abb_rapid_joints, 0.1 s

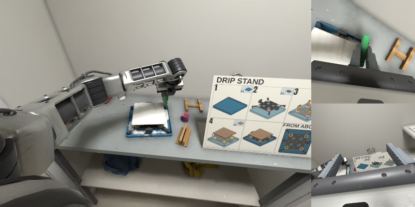R joints 102 61 -37 123 -97 76 39, 397 -179 585, 86 48 -19, 49 -87 0, 110. L joints 70 37 -69 76 -139 89 80, 607 313 125, 36 38 -85, 72 -70 -1, 13. Torso joints 464. Base. Head 33 38. Camera 112 47 500, 66 43 -61, 55 -84 0
T_ROB_R: MoveAbsJ [101.8,60.6,-36.7,123.3,-97.3,76.4,39.3], vmax, fine, tool0;
T_ROB_R: g_MoveTo 110.0;
T_ROB_L: MoveAbsJ [69.6,36.7,-68.8,75.8,-139.2,89.3,80.2], vmax, fine, tool0;
T_ROB_L: g_MoveTo 13.3;
Set_torso [464.4];
Set_base [0.0,0.0,0.0];
Set_head [33.1,37.9];

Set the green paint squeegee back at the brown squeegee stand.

T_ROB_L: MoveAbsJ [70.4,34.2,-69.1,72.8,-139.7,88.8,79.9], vmax, fine, tool0;
T_ROB_L: g_MoveTo 0.0;
Set_base [0.1,0.0,0.0];
Set_head [33.0,37.7];
